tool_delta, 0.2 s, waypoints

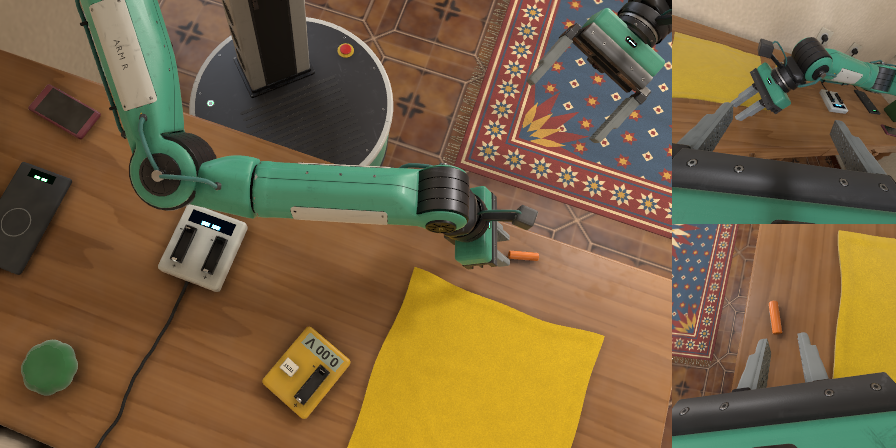R 260 890 249, 58 81 -10, -9 -6 -99, 32. L 319 712 404, -66 32 -68, -75 -27 60, 110. Camera 954, 0 95 31, 100 0 0

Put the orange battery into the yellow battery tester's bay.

R517490528500502500500 L500500500500500500500
